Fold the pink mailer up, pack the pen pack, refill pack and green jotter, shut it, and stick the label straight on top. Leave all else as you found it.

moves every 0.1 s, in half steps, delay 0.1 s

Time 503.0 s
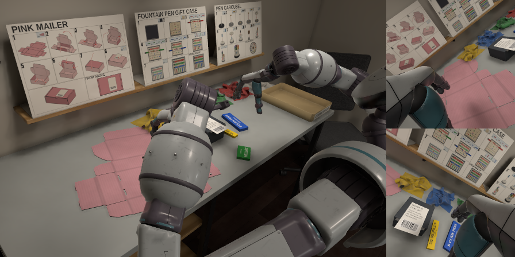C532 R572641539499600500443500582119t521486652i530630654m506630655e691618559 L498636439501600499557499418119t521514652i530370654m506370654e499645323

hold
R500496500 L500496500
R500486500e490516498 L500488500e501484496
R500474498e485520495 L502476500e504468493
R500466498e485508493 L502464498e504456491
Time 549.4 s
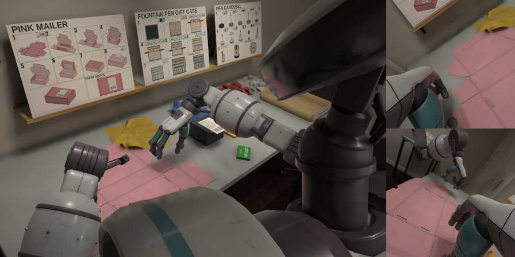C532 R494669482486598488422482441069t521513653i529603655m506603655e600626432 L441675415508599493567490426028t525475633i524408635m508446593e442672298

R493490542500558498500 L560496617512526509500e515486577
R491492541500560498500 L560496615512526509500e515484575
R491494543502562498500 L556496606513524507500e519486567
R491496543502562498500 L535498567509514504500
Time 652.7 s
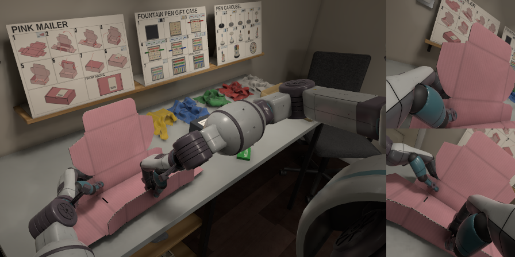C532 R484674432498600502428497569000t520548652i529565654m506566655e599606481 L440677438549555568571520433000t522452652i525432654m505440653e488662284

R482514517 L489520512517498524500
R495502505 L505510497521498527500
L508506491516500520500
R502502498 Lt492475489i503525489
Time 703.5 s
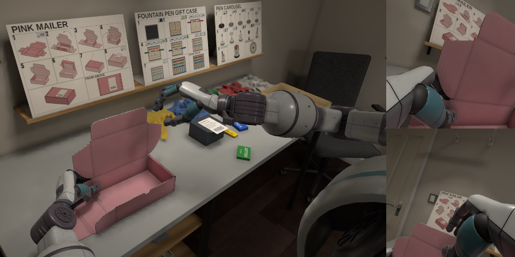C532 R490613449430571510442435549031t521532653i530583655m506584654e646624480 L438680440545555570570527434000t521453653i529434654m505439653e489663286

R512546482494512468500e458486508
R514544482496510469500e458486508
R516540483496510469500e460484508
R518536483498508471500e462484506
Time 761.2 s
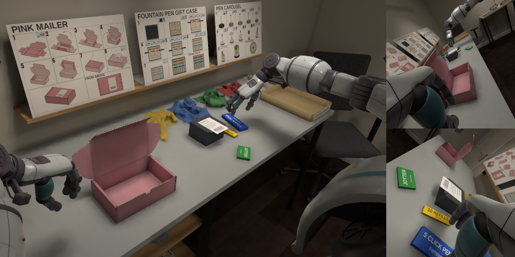C532 R572667572487597522414500448076t521510653i530606654m506607655e663598487 L435646389507599515455517412024t521464653i530420654m506419654e463625263

hold
R500532508t501503500i500499500
R499562516t500501500i500498500m500498500
R497570516
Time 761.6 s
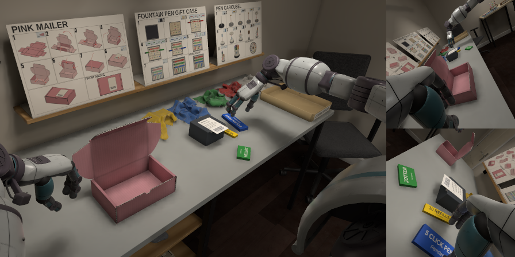C532 R572673573487597522415500448074t521512653i530605654m506606655e659601487 L435646389507599515455517412024t521464653i530420654m506419654e463625263

R493554515
R494544511 L500500500
R494538507
R499522504
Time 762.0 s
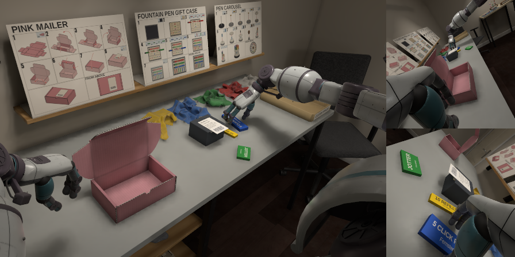C532 R571684576486597522414500448073t521511653i530604654m506605655e651606487 L435646389507599515455517412024t521464653i530420654m506419654e463625263

R500508502
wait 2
Rt500501500i500498501m500498500
Rt500504500i500495500m500495500
Rm500495500
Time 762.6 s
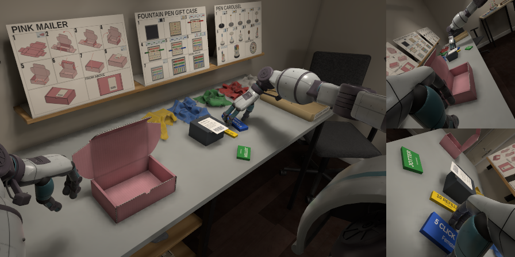C532 R571684576486597522415499448071t521512653i530604655m506603655e650606487 L435646389507599515455517412024t521464653i530420654m506419654e463625263

Rt500504500m500495500
Rt500504500i500495500m500494500
Rt500504500i500495500m500494500
Rt500504500i500495500m500494500
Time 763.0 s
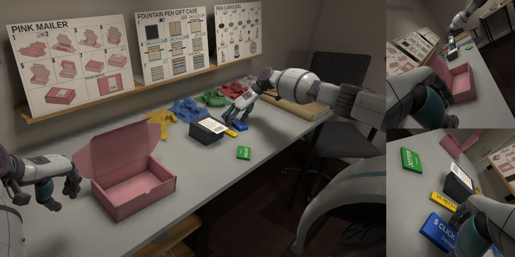C532 R571684576486597522414499448062t521517653i530601654m506596655e650607487 L435646389507599515455517412024t521464653i530420654m506419654e463625263

Rt500504500i500495500m500494500
Rt500504500i500495500m500494500
Rt500504500m500494500
Rt500499500i500495500m500499499
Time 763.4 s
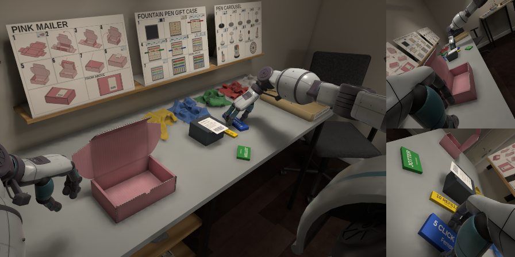C532 R571684576486597522414499448053t521520654i529597655m506590655e650607487 L435646389507599515455517412024t521464653i530420654m506419654e463625263

hold
Ri500495500
Ri501495500
hold
Ri501495500
R502504500i500495500
Ri500495500
Ri500495500
Ri500494500
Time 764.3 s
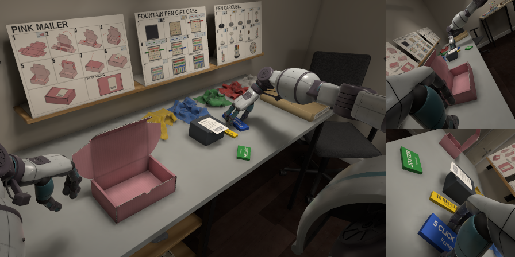C532 R571684576486597522414499448051t521519653i530590655m506590654e650606487 L435646389507599515455517412024t521464653i530420654m506419654e463625263

Ri500494500
Rt500505499i500497499
Rt501512499i500494499m500498500
Rt501518498i500490498m500495499
Rt501517498i500488498
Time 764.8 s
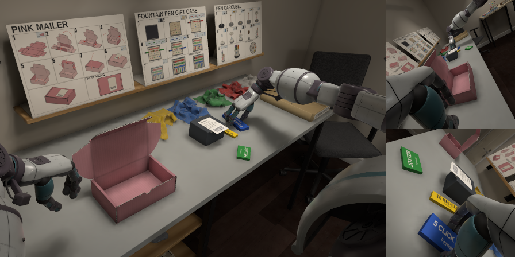C532 R571684576486597522414499448048t521521653i530589655m506590654e650606487 L435646389507599515455517412024t521464653i530420654m506419654e463625263

Rt501517497i500486497m500493498
hold
Ri500486497
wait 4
R504482499e514482503
R505456495e530472504
R509424486e553464503
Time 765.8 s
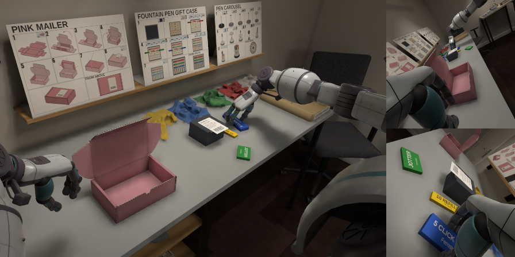C532 R571681576487597522414500448045t521522653i530589655m506587654e654603487 L435646389507599515455517412024t521464653i530420654m506419654e463625263

R512408472e567460500
R506400460500502500500e577456495
R493412445498506500500t501517497m500497500
R472444427498512502500
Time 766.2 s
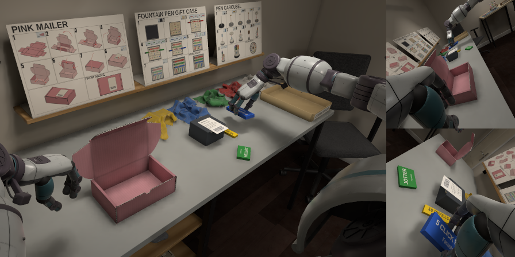C532 R573662569488597523414501450044t521523653i530589655m506586653e669595486 L435646389508599515455517412024t521464653i530420654m506419654e463626263

R454468415500516502500
R446490407498518502500
R442496406498520502500e533486490
R442500406500520502500e526482493
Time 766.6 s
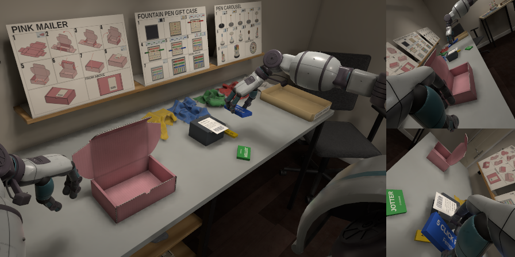C532 R563656550491597524408501461044t520523653i530589655m506586654e680591483 L435646389508599515455517412024t521464653i530420654m506419654e463625263

R440500406500520502500t503516498i499486497
R442502406500520502500
R440500406500520502500
R440498406500518502500
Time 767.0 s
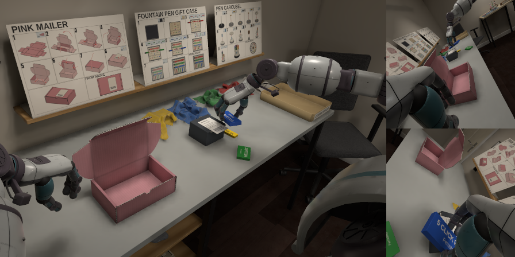C532 R552656533495597526403502474043t521524653i530589655m506585654e682590483 L435646389508599515455517412024t521464653i530420654m506419654e463625263

R440500406500518502500
R442500406500520502500e472508508
R441500408498520502500e465512509
R441498408500520502500e457522509
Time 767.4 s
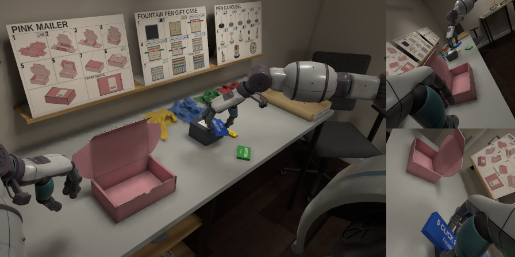C532 R540656512498596526401501489044t521523653i530589655m506586654e678592484 L435646389507599515455517412024t521464653i530420654m506419654e463625263

R441504408500520500500e451528510
R439502410500520500500e436530511
R435498411500522500500e424532511
R432500412500526500500e411538508
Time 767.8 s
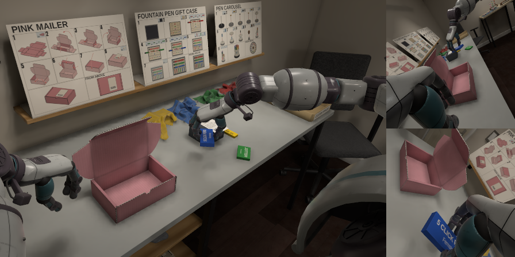C532 R525656490502597526400500507044t521523653i530589655m506586654e662599487 L435646389507599515455517412024t521464653i530420654m506419654e463625263

R427500417500526500500e397542503
R422500423502528500500e386542499
R420500424502530500500e375540494
R417502428502532498500e366538486
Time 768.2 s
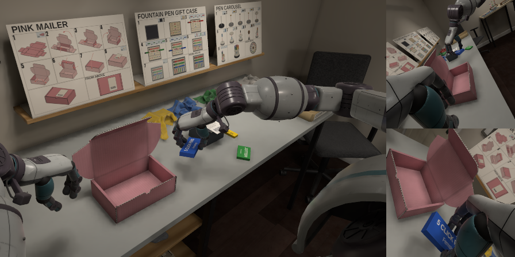C532 R511656475507597525403500525044t521523653i530589655m506586654e645606487 L435646389507599515455517412024t521464653i530420654m506419654e463625263

R414500431502534498500e362536477
R414498431502534500500e360530467
R415502429500534498500e361528459
R414502431502534498500e361522451
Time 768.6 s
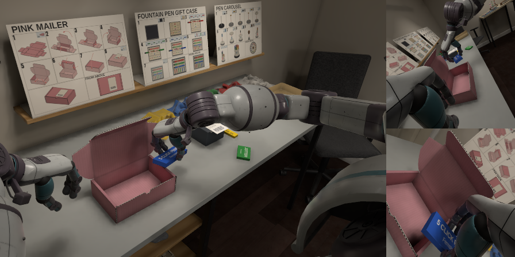C532 R491656457513597522414500552044t521523653i530589655m506586654e608615480 L435646389507599515455517412024t521464653i530420654m506419654e463625263

R416504433502532498500e369518444
R423514439502530500500e385518442
R435520448502524500500e407516444
R463516470502514498500
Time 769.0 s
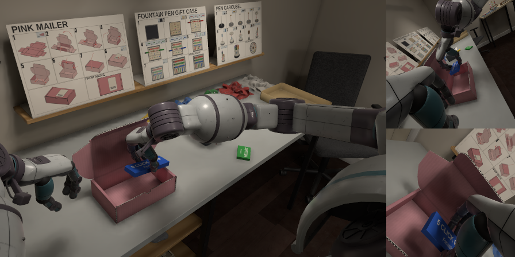C532 R476657444518597518428501569044t521523653i530589655m506586654e588618471 L435646389507599515455517412024t521464653i530420654m506419654e463625263

hold
R502502502
hold
hold
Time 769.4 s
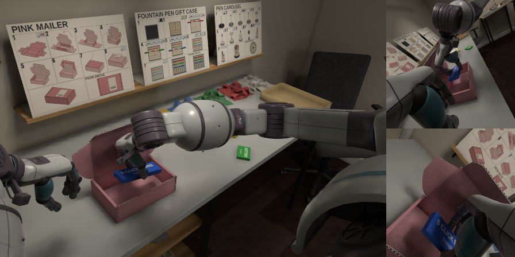C532 R471659441520596518432500573044t521523653i530589655m506586654e580619466 L435646389507599515455517412024t521464653i530420654m506419654e463625263

hold
R498500498
hold
hold
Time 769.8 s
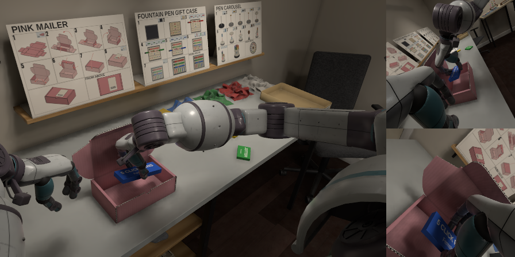C532 R471659440520596518432500573044t521523653i530589655m506586654e580619466 L435646389507599515455517412024t521464653i530420654m506419654e463625263

hold
R496528499
R492556498
R493566496
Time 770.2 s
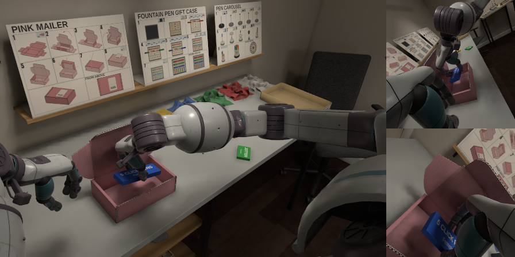C532 R471663440520596518432500573044t521523653i530589655m506586654e580620466 L435646389507599515455517412024t521464653i530420654m506419654e463625263

R494558499e504520491
R496552499e505516495
R500546500e508518493
R500540500e508518493
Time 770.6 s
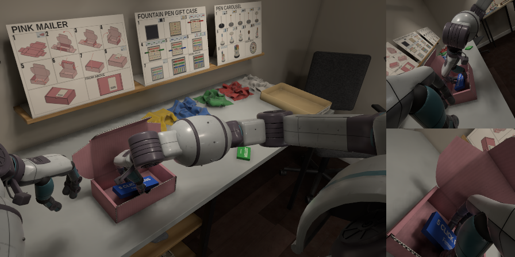C532 R469677440520596518432501573044t521523653i530589655m506586654e581627463 L435646389507599515455517412024t521464653i530420654m506419654e463625263

R500534502500500502500e507514495
R500530500e507512495
R500522500e505508497
R500516498
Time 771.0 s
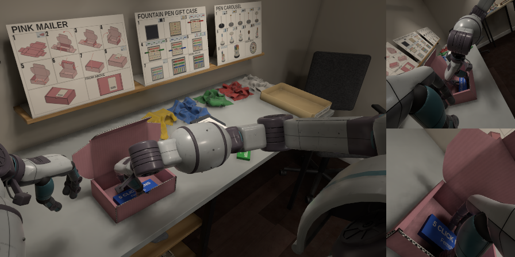C532 R469682440519596518432500573044t521522653i529588655m506585653e582628462 L435646389507599515455517412024t521464653i530420654m506419654e463625263

hold
hold
Rt501514498i500490498m500499501
Rt500505499i500497499m500500501
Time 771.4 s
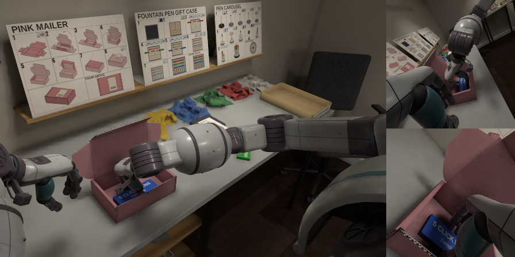C532 R469682440519596519432499573044t521522654i529588655m505585653e582629461 L435646389507599515455517412024t521464653i530420654m506419654e463625263

Rt500499500i500501500m500501500
hold
Ri500501500m500502500
Rt500501500i500501500m500502501
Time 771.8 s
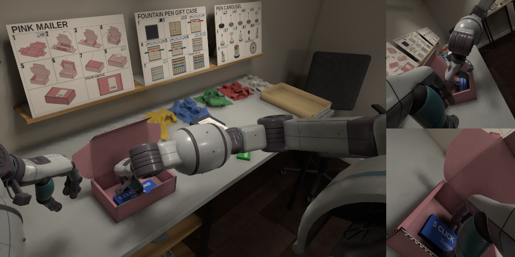C532 R469683440519596519432499573049t521519654i529589655m505587652e582629461 L435646389507599515455517412024t521464653i530420654m506419654e463625263

Rt500498500i500504500m500503501
R502506500t500495499i501510500m501509501
Rt500492499i501515500m501515501
Ri501517500m501512501
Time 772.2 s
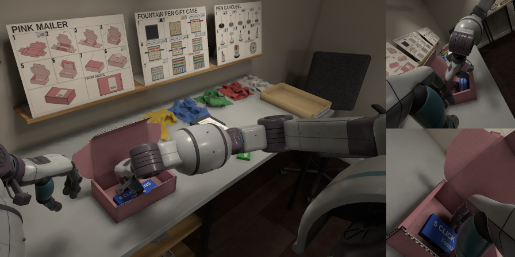C532 R469683440519597518432500573055t521517653i529592654m506593653e582629461 L435646389507599515455517412024t521464653i530420654m506419654e463625263

Rt500494500i501515500m500506501
Ri502511500m500500501
hold
hold
